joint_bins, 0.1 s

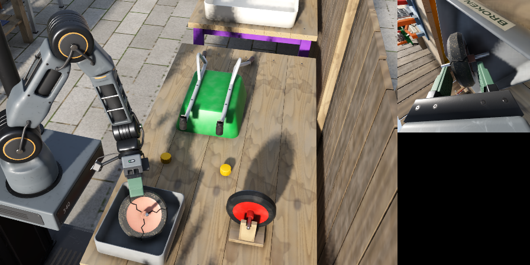R joints -37 30 140 -74 54 77, 358 44 100, 38 -68 -62, -30 54 -78, 52. Torso joints 463. Camera 722 -634 1026, -19 71 -68, 96 27 1

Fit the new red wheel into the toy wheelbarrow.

130 114 130 135 117 118 140 128
